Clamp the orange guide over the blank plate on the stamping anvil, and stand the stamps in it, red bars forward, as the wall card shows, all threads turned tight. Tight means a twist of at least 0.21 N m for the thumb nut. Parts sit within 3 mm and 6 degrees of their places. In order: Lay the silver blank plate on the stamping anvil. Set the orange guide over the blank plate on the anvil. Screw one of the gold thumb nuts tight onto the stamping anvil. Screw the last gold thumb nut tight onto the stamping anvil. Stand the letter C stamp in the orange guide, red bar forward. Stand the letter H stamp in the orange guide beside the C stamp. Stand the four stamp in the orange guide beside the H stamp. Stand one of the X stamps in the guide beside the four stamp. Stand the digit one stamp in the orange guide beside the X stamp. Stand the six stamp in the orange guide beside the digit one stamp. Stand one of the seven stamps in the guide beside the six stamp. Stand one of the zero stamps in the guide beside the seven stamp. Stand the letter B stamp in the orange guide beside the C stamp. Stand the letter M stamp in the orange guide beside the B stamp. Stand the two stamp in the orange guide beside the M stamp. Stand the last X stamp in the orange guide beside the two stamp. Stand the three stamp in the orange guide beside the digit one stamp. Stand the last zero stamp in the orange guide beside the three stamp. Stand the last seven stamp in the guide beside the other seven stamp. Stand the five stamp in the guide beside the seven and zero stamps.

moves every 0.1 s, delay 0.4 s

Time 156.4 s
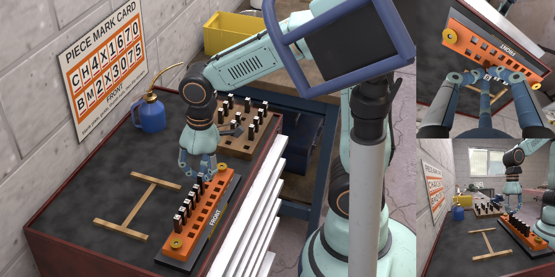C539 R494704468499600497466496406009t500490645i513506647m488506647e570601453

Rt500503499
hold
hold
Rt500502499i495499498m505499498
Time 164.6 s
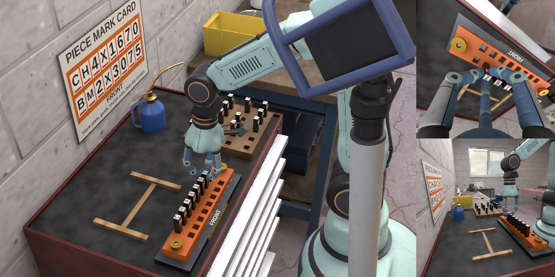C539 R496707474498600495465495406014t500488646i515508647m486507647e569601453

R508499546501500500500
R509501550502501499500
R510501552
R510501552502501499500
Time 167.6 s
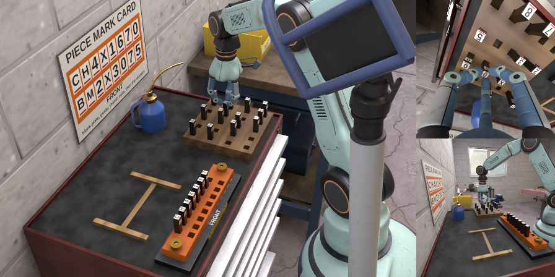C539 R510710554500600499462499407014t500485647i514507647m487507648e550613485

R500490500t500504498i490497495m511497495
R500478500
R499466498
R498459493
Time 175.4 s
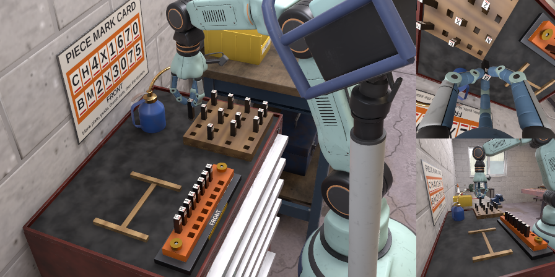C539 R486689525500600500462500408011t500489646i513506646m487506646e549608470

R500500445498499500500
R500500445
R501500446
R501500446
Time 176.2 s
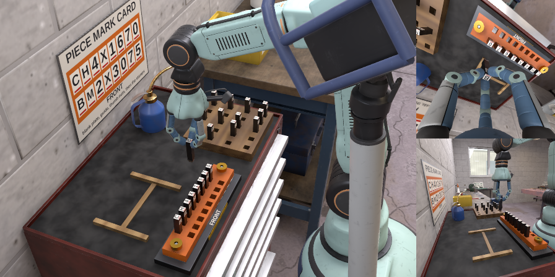C539 R488687478500600499463499407010t500489645i513506646m487506646e567601454

R500501447m510498495
R500507453
R500514462
R500522477
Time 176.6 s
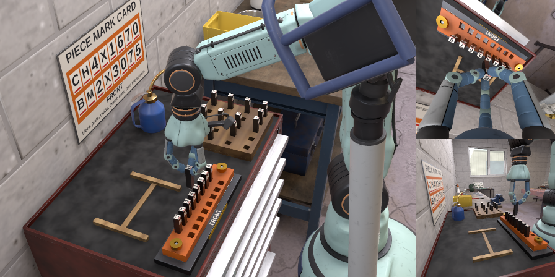C539 R488687454500600499463499407010t500489645i513506646m487506646e572600453

R500527490
R500523497
R500514499
R500507500
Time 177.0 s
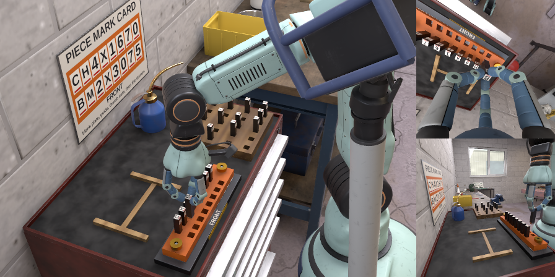C539 R489691436500600499463499407010t500489645i513506646m487506646e570601454

hold
Rt500501500
hold
hold
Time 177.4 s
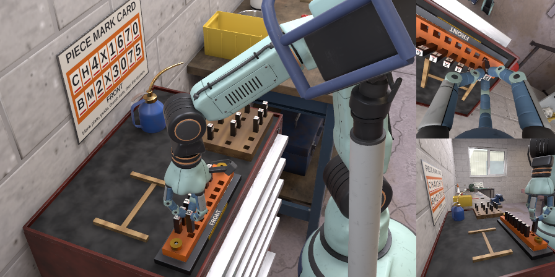C539 R489700434500600498463498407010t500489645i513506646m487506646e566601453

R500502502498498501500
R501504503496498502500
R501507502
R501510501
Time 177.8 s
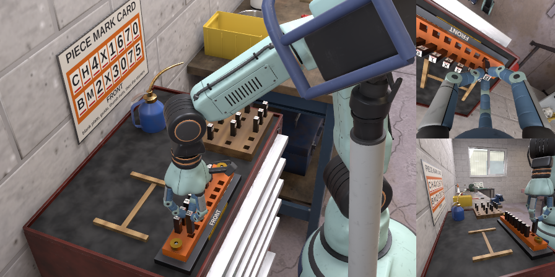C539 R489700435500600498463498407010t500489646i513506646m487506646e566601453

R500512500m510499496
R500512500
R500509500
R500505500
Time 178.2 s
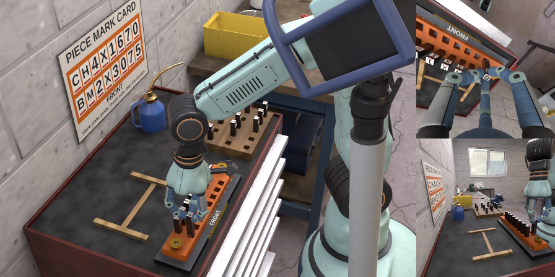C539 R489703435498600494464494407010t500489646i513506646m487506646e566601453

R500503500
hold
hold
R500501500500499500500i492499497m507498497
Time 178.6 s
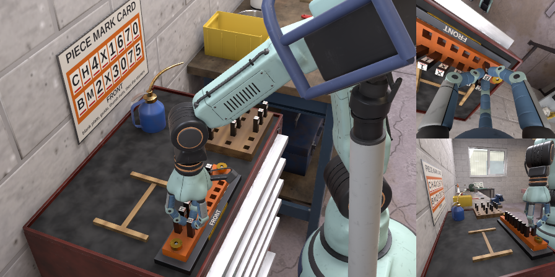C539 R489707435498600494464494407010t500489646i513506646m488507646e564601453

R501501500t500501500i497500499m503499499
R501500500t500499500i501501500m499501500
R501499500t500496500i503502500m497502500
R500493501
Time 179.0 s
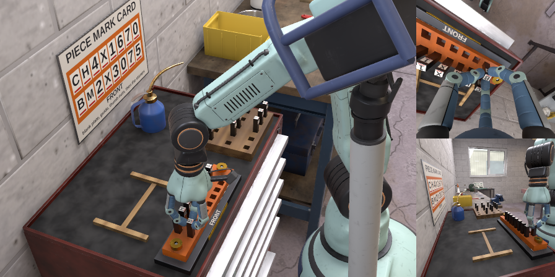C539 R489708435498600494465494407010t500489646i513506646m488507646e564601453

R500486505
R501487518
R503492531t500497500
R504497543t500497501
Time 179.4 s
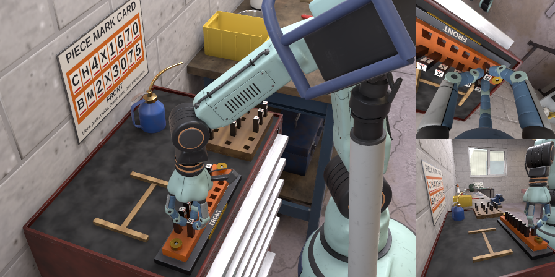C539 R490707435498600494465494406015t500487646i515507646m485508646e565601453

R505499550t500497501i500501500
R506500553501501499500
R506500553
R505501554
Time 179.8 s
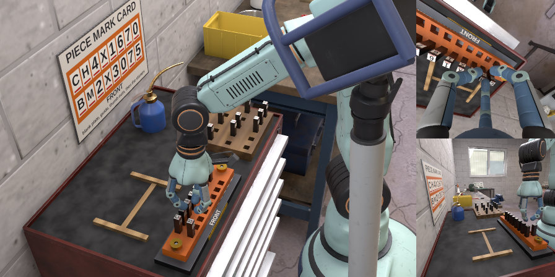C539 R490702445498600494465493406018t500484646i516508646m484508646e568601454

R505501555502500499500
R506501554503500499500
R506501553
R505500553502501500500
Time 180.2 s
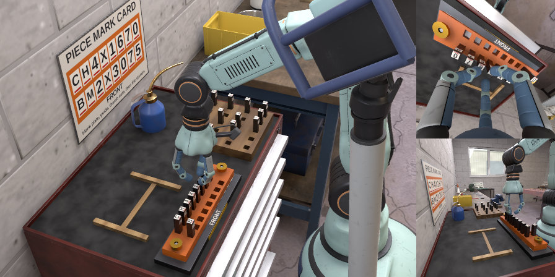C539 R492702468498600493464493407020t500482647i516509646m484509646e569601453

R505500555502501499500
R506501554
R506501554502500499500
R505501555
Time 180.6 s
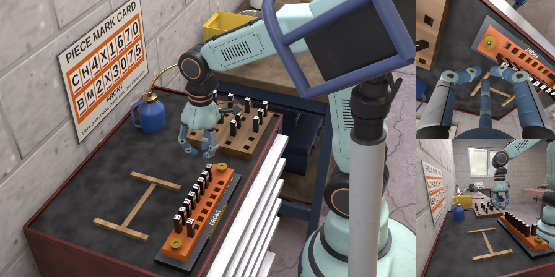C539 R494702492499600495464495407020t500482647i516509646m484509646e564602456

R505501555502501500500
R505501554502501500500
R506500554502500499500
R506501553502500499500
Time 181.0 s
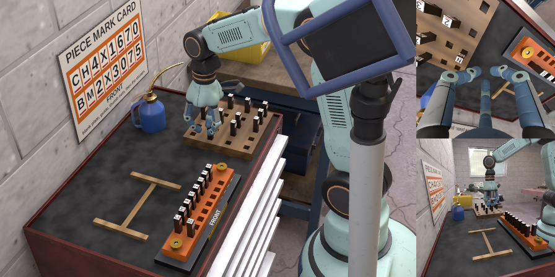C539 R496702518500600496464496407020t500482647i516509646m484509646e555605466

R505501554
R505501553
R505502550
R504506542
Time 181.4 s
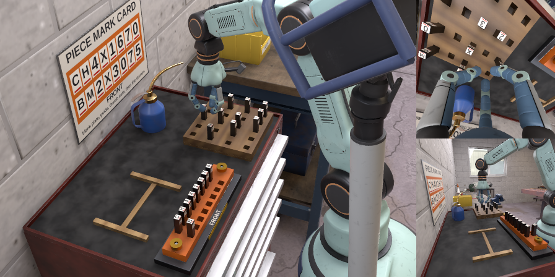C539 R498702539500600497463498407020t500482647i516509646m484509646e550609475

R503508532
R502509519
R501509509
R500506503
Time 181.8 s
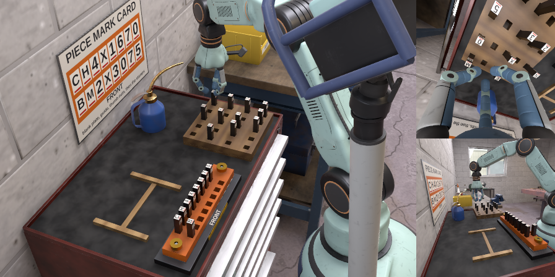C539 R500703561500600498463498407020t500482647i516509646m484509646e545618490

R500502501501501500500
hold
R500500499
hold
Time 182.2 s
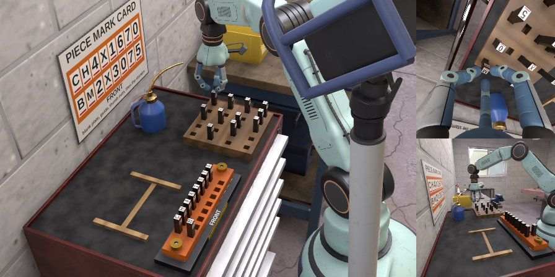C539 R501707569500600498463498407020t500482647i516509646m484509646e543623498

hold
hold
R500505499t500505500i496498500m504498500
R500511498
